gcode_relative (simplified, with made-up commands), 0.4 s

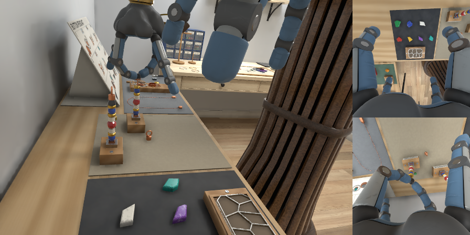R 690 -122 153, -1 0 -100, 97 26 -1, 10, tips 0 -15 163, 132 0 169, 0 15 163, -127 0 172. L 752 278 292, 11 -4 -99, 38 -92 8, 195, tips 0 110 179, 110 0 179, 0 -110 179, -110 0 179. Camera 952 411 319, -55 -72 -42, -82 56 12

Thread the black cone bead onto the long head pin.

T1 G91 G1 X0.0 Y-0.4 Z-3.5 A0.0 B0.0 C0.0 S0.0
T2 G91 G1 X0.1 Y-0.1 Z0.0
